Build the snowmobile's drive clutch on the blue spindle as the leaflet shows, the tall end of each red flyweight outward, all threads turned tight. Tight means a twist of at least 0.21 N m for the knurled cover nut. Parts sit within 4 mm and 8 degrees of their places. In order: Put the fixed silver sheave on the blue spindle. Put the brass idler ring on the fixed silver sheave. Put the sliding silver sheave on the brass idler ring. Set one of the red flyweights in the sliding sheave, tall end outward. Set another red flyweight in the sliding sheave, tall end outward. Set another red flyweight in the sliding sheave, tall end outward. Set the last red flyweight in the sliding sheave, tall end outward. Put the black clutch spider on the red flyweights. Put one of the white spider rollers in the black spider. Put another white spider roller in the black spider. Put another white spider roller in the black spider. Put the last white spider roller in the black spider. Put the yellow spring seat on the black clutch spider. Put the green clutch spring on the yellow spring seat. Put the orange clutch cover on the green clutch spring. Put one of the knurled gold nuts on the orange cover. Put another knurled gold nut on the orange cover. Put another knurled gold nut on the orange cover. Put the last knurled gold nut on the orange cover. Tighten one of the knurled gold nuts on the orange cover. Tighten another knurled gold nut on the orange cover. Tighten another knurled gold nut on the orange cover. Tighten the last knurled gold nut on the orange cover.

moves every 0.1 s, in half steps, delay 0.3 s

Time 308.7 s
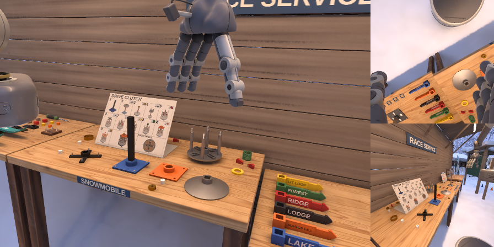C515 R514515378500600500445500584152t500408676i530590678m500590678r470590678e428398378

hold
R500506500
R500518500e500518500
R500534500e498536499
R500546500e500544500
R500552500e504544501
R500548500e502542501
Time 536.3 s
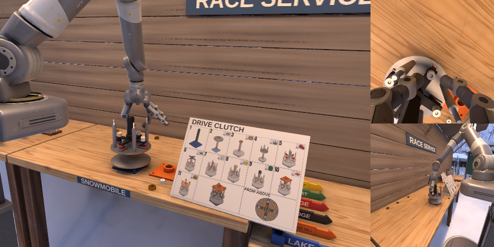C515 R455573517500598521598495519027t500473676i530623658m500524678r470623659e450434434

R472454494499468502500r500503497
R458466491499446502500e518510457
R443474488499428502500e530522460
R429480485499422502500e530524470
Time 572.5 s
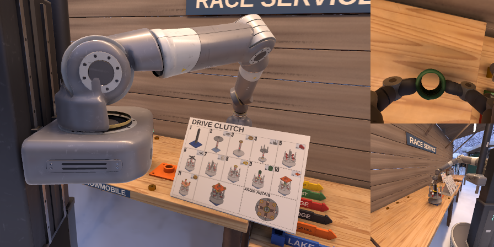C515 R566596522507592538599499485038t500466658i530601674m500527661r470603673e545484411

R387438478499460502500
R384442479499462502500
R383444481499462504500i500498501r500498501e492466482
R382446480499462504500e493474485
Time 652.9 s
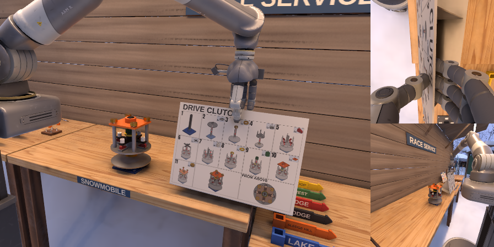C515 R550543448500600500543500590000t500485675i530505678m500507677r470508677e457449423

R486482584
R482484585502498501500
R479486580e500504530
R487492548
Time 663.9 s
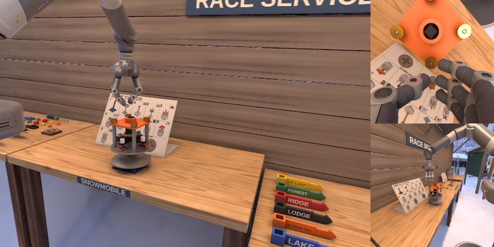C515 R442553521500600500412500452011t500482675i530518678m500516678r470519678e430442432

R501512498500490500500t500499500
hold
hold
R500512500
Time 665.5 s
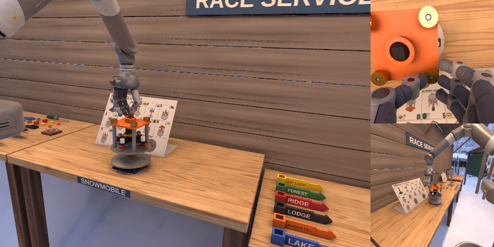C515 R443563520501600500424500565016t500480675i530518678m500519678r470518678e422439440

R498510499502608501500e481496512
R498510499502610501500e477496515
R497510501502610501500m500496499
R499508502502608501500t500501500
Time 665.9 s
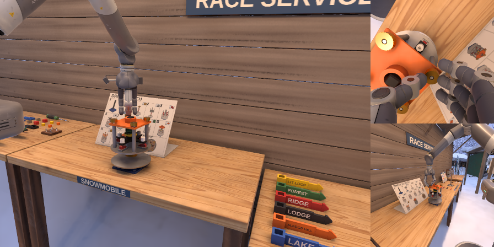C515 R443563520501600500496500600017t500479676i530518678m500519678r470518678e416438443

R500508500502608501500m500495499
R500510500500610500500t500502499
R500508500500610500500t500503499
R500508500502608501500
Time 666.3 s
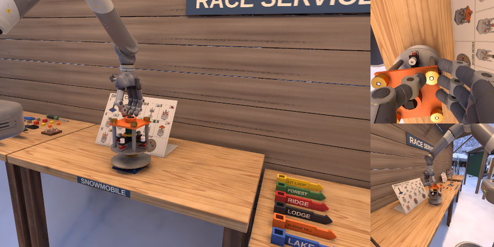C515 R443563519500600500571500571018t500477677i530518678m500519678r470518678e410436446

R500508500502608501500t500504499m500495499
R500508500500610500500e477500517
R499508502500610500500t500505499e474502518
R498508499500608500500m500494499e472502519
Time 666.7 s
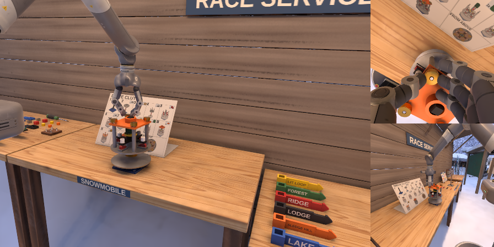C515 R443563519500600500600500495018t500478676i530518678m500519678r470518678e404435450

R498508499500610500500e470502519
R498508499500614500500t500505499m500493498e469504521
R498508499500614500500e466506522
R498508499500614500500t500505498e466508522
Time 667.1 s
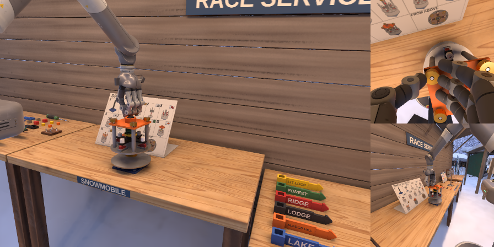C515 R443563519500600501564501423018t500478676i530518678m500520679r470518678e398435453

R498508499498616499500t500506498e466510524
R498508499498616499500m500492498
R498508499500602500500
R499508497500578500500
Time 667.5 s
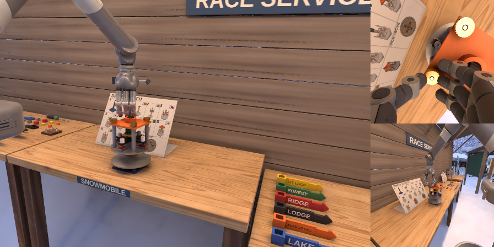C515 R442563519500600500481500402017t500478676i530518678m500519678r470518678e390436457

R499508497500560500500t500507498
R498508499499552502500
R497508497499552502500e469518527
R497510497497550501500t500508498e437534545
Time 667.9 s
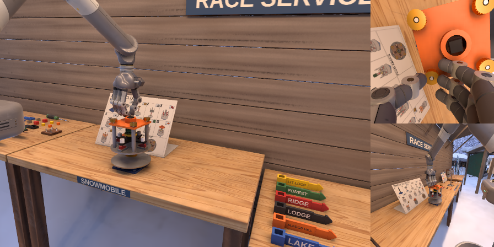C515 R442563519501600501427501432017t500478676i530518678m500519678r470518678e384438461

R497510497498548499500m500492498e419552558
R497508497498548499500e414568560
R497510497499548502500t500509497m500492497e413586562
R498506499500542500500e424592557
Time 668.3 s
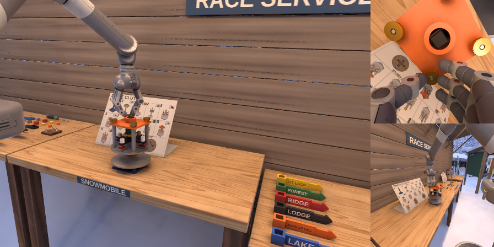C515 R442563519500600500407500463017t500478676i530518678m500519678r470518678e373444469

R498494499500524500500e453556530
R498484499500498500500t500509497
R499488497499448502500m500493498
R501496498499406502500t500499500m500500501
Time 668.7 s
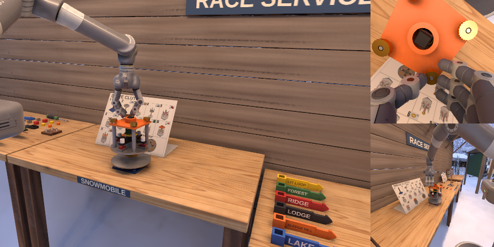C515 R442563519501600500400501491014t500480676i530518678m500517678r470518678e358460479

R503500499500390500500t500495502m500505502
R503498499500388500500t500494502m500506502
R501498498500388500500m500505501
R502500501500388500500
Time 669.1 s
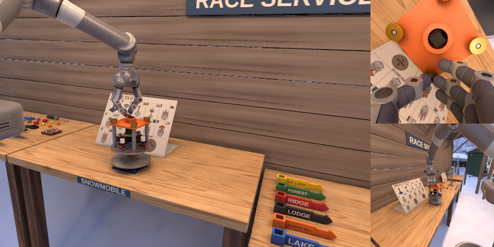C515 R442561519500600500423500436005t500484674i530518678m500513677r470518678e363452475

R502500501500388500500
R502498501500388500500
R502498501500388500500
R502500501500386500500
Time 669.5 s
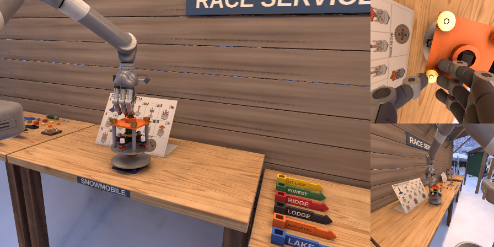C515 R442561519500600500499500400014t500481676i530518678m500518678r470518678e372444469

R502502501500388500500
R500500500500388500500
R500500500500388500500
R500500500500388500500
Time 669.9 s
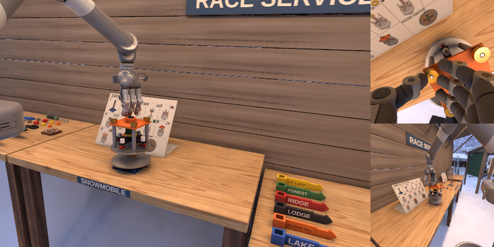C515 R443561519500600500576500436014t500480676i530518678m500518678r470518678e381439463

R499500502499388502500
R499498502499388502500
R500500500500388500500
R500500500500388500500
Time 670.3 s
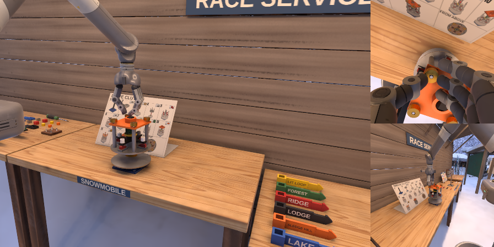C515 R443561519500600500599500517014t500480676i530518678m500518678r470518678e388436458

R499500502500388500500
R499500502500388500500
R498500499498390499500
R498500499498392499500
